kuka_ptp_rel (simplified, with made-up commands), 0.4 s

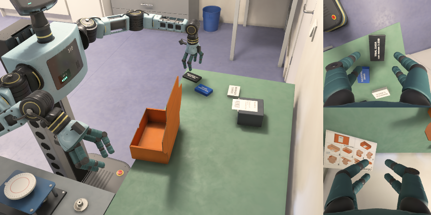R joints 83 88 -59 115 80 -72 -62, 520 -397 1159, 70 0 -71, 0 100 0, 34, tips 19 -25 131, 19 25 131, -19 25 131, -19 -25 131. L joints 70 65 -73 62 83 -85 -115, 509 521 899, 0 0 -100, 36 93 0, 72, tips 19 44 131, 19 -44 131, -19 -44 131, -19 44 131. Torso joints 699. Base. Camera 896 -790 1770, -32 69 -65, 93 36 -7

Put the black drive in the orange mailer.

R: PTP_REL {A1 0.00, A2 -0.09, A3 0.00, A4 -0.05, A5 -0.05, A6 -0.04, A7 0.02}
R: GRIP(33.6)
L: PTP_REL {A1 -3.00, A2 -1.35, A3 -0.43, A4 -2.34, A5 0.22, A6 3.67, A7 -1.00}
L: GRIP(71.7)
